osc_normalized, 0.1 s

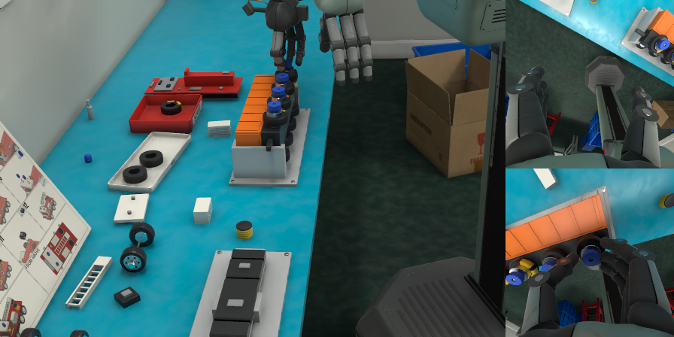R 405 -175 157, 0 0 -100, -59 -81 -1, 33, tips 0 -26 145, 23 24 146, 0 25 147, -23 24 147. L 420 243 318, 0 0 -100, 0 -100 0, 126, tips 0 76 145, 23 -74 147, 0 -74 147, -23 -74 147. Base. Camera 826 1428 808, -17 -86 -49, -97 24 -7

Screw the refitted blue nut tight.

[-0.002, -0.003, -0.001, -0.003, -0.001, 0.337, 0.47, 0.000, 0.000, 0.000, 0.000, 0.000, 0.000, 0.000, 0.000, 0.000, 0.000, 0.000, 0.000, 0.000, 0.000, 0.000, 0.000, 0.000, 0.000, -1.00, 0.000, 0.000, 0.000, 0.000, 0.000, 0.000, 0.000, 0.000, 0.000, 0.000, 0.000, 0.000, 0.000, 0.000, 0.000]
